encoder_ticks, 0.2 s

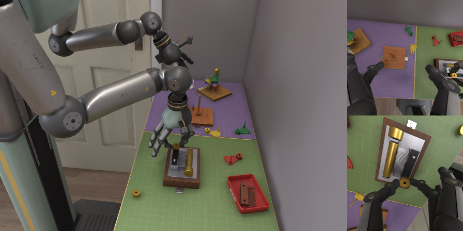R joints 14 1 -54 87 68 -103 142, 421 -12 83, 0 0 -100, -92 -40 0, 19, tips 0 -20 144, 23 78 145, 0 17 146, -23 78 145. L joints -22 3 -14 134 39 -74 62, 436 219 210, 57 0 -82, 1 -100 1, 93, tips 0 56 145, 23 -102 129, 0 -55 146, -23 -102 129. Torso joints 924. Base. Camera 465 -706 666, -7 83 -56, 99 10 3
2211,2059,1433,3037,2826,880,3660,19,0,-20,144,23,78,145,0,17,146,-23,78,145,1802,2078,1892,3569,2496,1201,2758,93,0,56,145,23,-102,129,0,-55,146,-23,-102,129,924,0,0,2048

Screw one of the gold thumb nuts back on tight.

2202,2059,1444,3045,2788,885,3595,20,0,-21,144,23,78,145,0,17,146,-23,78,145,1802,2078,1892,3569,2496,1201,2758,93,0,57,145,23,-102,130,0,-55,146,-23,-102,130,924,0,0,2048
